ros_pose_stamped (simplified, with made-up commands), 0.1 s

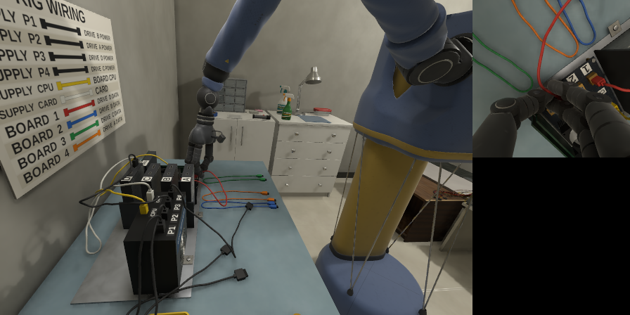R 98 -965 860, 14 -10 -99, 78 -60 17, 0, tips 0 -8 178, 15 3 176, -15 1 176. Base. Camera 787 -902 1231, -91 9 -41, 7 100 7
pose: {position: {x: 0.0983, y: -0.9647, z: 0.8596}, orientation: {x: 0.893, y: 0.442, z: 0.041, w: 0.074}}
gripper: {position: 0.0000}
thumb: {thumb_x: 0.0000, thumb_y: -0.0076, thumb_z: 0.1777}
index: {index_x: 0.0152, index_y: 0.0032, index_z: 0.1760}
middle: {middle_x: -0.0152, middle_y: 0.0014, middle_z: 0.1760}
base: {forward: 0.0000, left: 0.0000, turn_left: 0.000}

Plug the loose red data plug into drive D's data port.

pose: {position: {x: 0.0851, y: -0.9502, z: 0.8668}, orientation: {x: 0.899, y: 0.430, z: 0.037, w: 0.070}}
thumb: {thumb_x: 0.0000, thumb_y: 0.0006, thumb_z: 0.1735}
index: {index_x: 0.0152, index_y: 0.0039, index_z: 0.1764}
middle: {middle_x: -0.0152, middle_y: 0.0008, middle_z: 0.1765}
